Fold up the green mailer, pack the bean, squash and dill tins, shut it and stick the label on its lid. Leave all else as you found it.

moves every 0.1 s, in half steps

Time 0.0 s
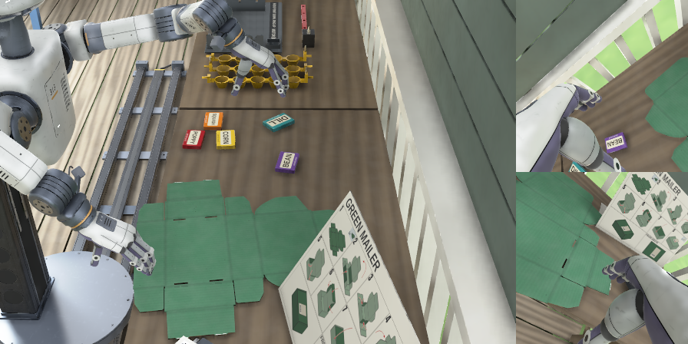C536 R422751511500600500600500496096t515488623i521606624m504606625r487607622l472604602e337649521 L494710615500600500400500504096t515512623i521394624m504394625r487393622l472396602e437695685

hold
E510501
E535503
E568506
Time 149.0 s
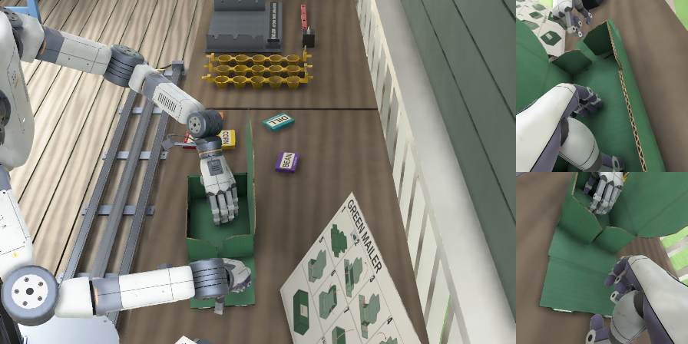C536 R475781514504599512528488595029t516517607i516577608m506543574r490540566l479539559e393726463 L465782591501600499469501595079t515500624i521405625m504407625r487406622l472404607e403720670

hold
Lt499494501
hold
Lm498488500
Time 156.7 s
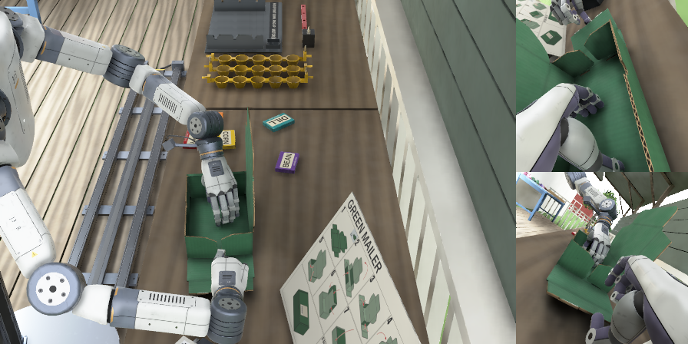C536 R473775519497581558501442581027t516518606i516577608m506543574r490540566l479539559e401733474 L465782590501600499469501595081t514504624i521407625m504409624r487406622l472404607e403720669

R499480518497488495500
R498466524501488494500
R500458522511492498500
R504454521514498501500t499499500e499496494
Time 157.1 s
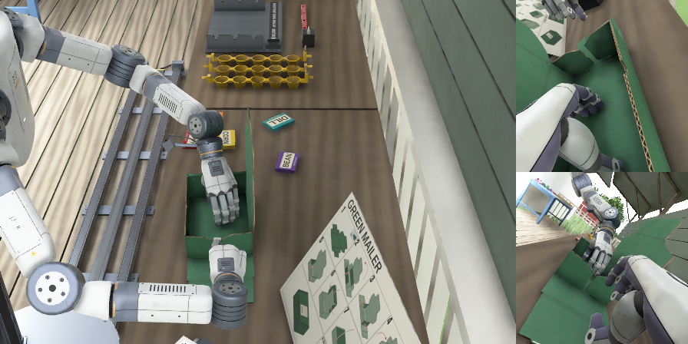C536 R472768523495581558494441581028t517518606i516577608m506543574r490540566l479539559e401732474 L465782590501600499469501595081t514504624i521406625m504408624r487406622l472404607e403720669

R504450531
R500450545500500500500
R500452557492500501500
R498458567486500499500
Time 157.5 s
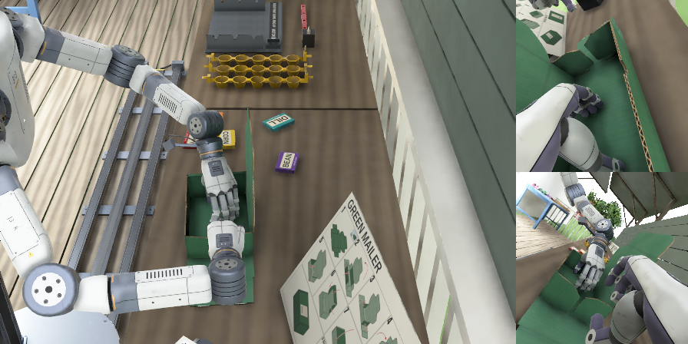C536 R471757532495581559494441580028t516517606i516577608m506543574r490540566l479539559e400731472 L465782590501600499469501595081t514504624i521406625m504409624r487406622l472404607e403720669

R499466573484500499500
R498476579484500499500
R497482585482500499500
R497490585482500499500
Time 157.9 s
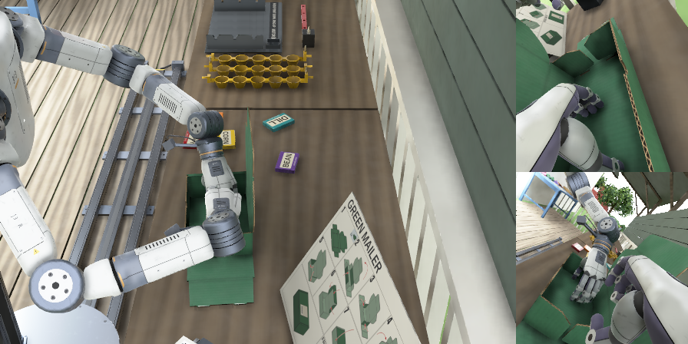C536 R469751548496588548493452587028t516517606i516577608m506543574r490540566l479539559e403730474 L465782590501600499469501595081t514504624i521406625m504409624r487406622l472404607e403720669

R497500583484500499500e526498523
R499506561490500500500
R502504531
R505504507
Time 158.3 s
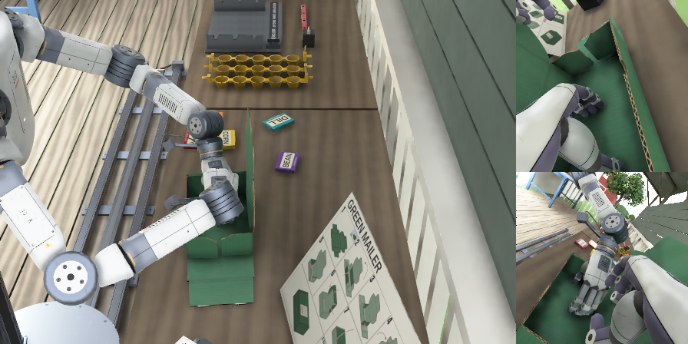C536 R468750560497591541493459591028t516517606i516577608m506543574r490540566l479539559e407730478 L465782590501600499469501595081t514504624i521406625m504408624r487406622l472404607e403720669

hold
hold
R511516453490500500500
R515528409480502500500
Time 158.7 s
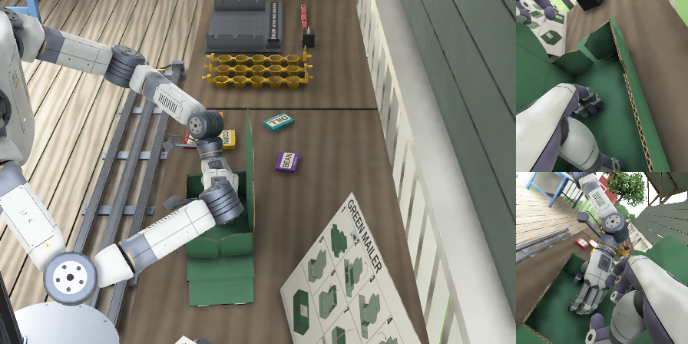C536 R468751557497592538493461592028t516517606i516577608m506543574r490540566l479539559e407729476 L465782590501600499469501595081t514504624i521406625m504408624r487406622l472404607e403720669

R518540389478508500500
R520548392480514500500
R521558398479524502500
R524566405481532503500
